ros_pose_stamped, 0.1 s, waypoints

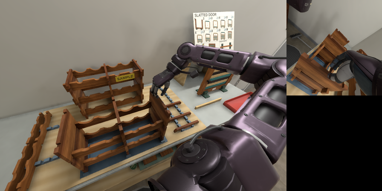R 329 -352 1102, 3 1 -100, 38 92 2, 15, tips 13 26 105, 20 54 105, 6 54 105, -9 34 55, -18 33 50. Base. Head -42 42. Camera 112 -59 1419, 56 -49 -67, -66 -75 0
pose: {position: {x: 0.3292, y: -0.3517, z: 1.1016}, orientation: {x: 0.194, y: 0.981, z: 0.010, w: 0.013}}
gripper: {position: 0.0154}
thumb: {thumb_x: 0.0128, thumb_y: 0.0256, thumb_z: 0.1045}
index: {index_x: 0.0203, index_y: 0.0535, index_z: 0.1053}
middle: {middle_x: 0.0056, middle_y: 0.0536, middle_z: 0.1053}
ring: {ring_x: -0.0085, ring_y: 0.0339, ring_z: 0.0551}
little: {little_x: -0.0180, little_y: 0.0329, little_z: 0.0498}
base: {forward: 0.0000, left: 0.0000, turn_left: 0.000}
head: {pan: -0.727, tilt: 0.734}

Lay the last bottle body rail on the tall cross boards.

pose: {position: {x: 0.3296, y: -0.3520, z: 1.1091}, orientation: {x: 0.189, y: 0.982, z: 0.012, w: 0.009}}
gripper: {position: 0.0160}
thumb: {thumb_x: 0.0130, thumb_y: 0.0254, thumb_z: 0.1046}
index: {index_x: 0.0198, index_y: 0.0536, index_z: 0.1053}
middle: {middle_x: 0.0049, middle_y: 0.0536, middle_z: 0.1050}
ring: {ring_x: -0.0087, ring_y: 0.0340, ring_z: 0.0551}
little: {little_x: -0.0177, little_y: 0.0330, little_z: 0.0497}
base: {forward: -0.0002, left: -0.0006, turn_left: 0.000}
head: {pan: -0.719, tilt: 0.735}
